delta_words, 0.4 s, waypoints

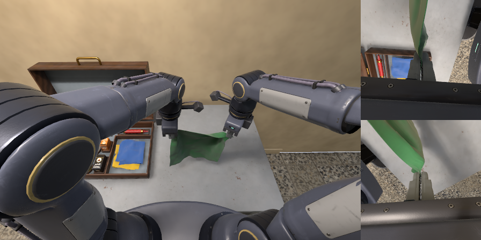R 181 497 328, 1 100 0, 50 0 87, 2. L -33 501 327, -1 100 0, 0 0 -100, 2. Base. Head 0 52. Camera 800, 0 78 62, 100 0 0

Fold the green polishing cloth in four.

R right 4 down 45 away 6 tipnear 3 ccw 2 tipright 4 close 2 L down 46 away 5 tipleft 4 close 2 B500500500
